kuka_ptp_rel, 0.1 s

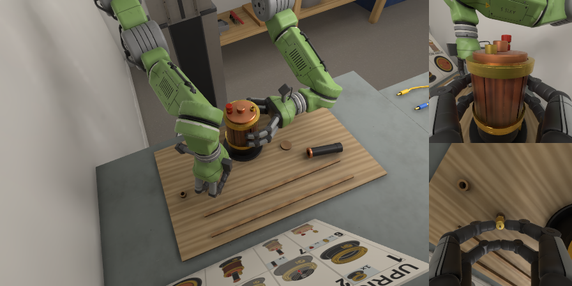R joints -8 19 30 49 40 -119 -86, 589 -123 37, 1 0 -100, -71 71 0, 10, tips 18 -13 131, 18 13 131, -18 6 130, -18 -6 130. L joints 7 2 44 19 124 -118 14, 490 -1 100, 0 -100 -4, -100 0 0, 79, tips 18 45 146, 18 -50 147, -18 -50 146, -18 45 146. Torso joints 798. Base. Camera 880 -155 620, -58 10 -81, 35 93 -13

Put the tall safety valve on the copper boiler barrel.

R: PTP_REL {A1 0.01, A2 -0.46, A3 1.44, A4 0.24, A5 1.09, A6 -1.88, A7 1.07}
R: GRIP(0.0)
L: GRIP(64.1)
